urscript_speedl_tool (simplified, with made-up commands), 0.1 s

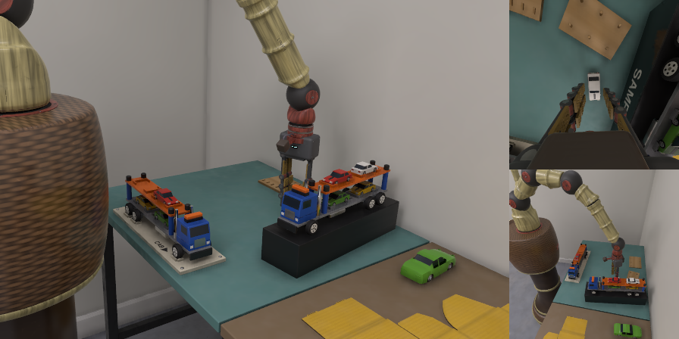R 128 505 1227, 0 100 0, 85 0 -53, 39. Base. Camera 573, 1 33 94, 100 -4 0

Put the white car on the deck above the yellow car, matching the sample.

speedl(in_tool([0.003, 0.000, 0.046, 0.00, 0.00, 0.00]), a=5)
rq_move(163)
set_base([0.000, 0.000, 0.00])
